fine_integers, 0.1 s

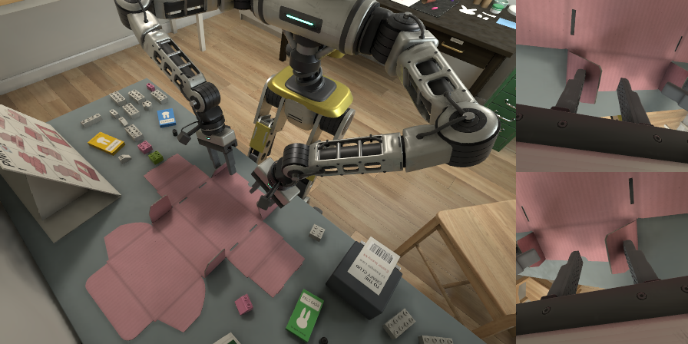R 384 -29 60, 11 34 -93, -6 -94 -35, 55. L 403 113 59, 4 -36 -93, -14 -93 35, 43. Base. Camera 764 325 699, -52 -33 -79, -58 81 5
38438,-2932,6041,-27831,1142,-1444,5534,40337,11279,5935,27725,-1852,880,4334,0,0,0

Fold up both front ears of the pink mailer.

38165,-4546,6719,-28914,-573,-975,7237,41696,12395,6790,28504,-3611,443,5033,2,1,0
